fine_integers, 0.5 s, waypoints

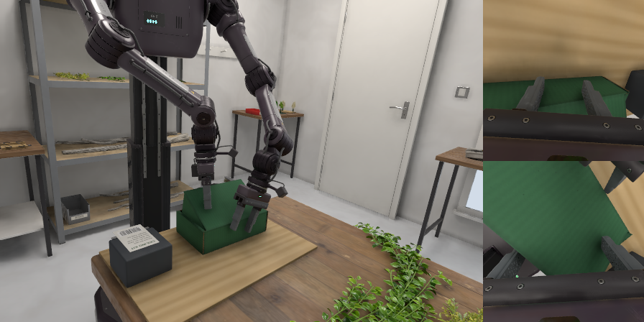R 375 71 121, 18 3 -98, 90 -42 15, 110. L 483 135 67, 9 -39 -91, 20 -89 40, 55. Base. Camera 1177 -291 517, -82 49 -29, 49 87 7
37527,7134,12077,25753,16511,2566,11000,48344,13477,6717,27095,3066,688,5523,0,0,0

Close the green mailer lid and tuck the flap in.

37080,7156,10477,26160,16645,1520,10997,48105,13321,6578,27077,3167,678,5521,4,19,3
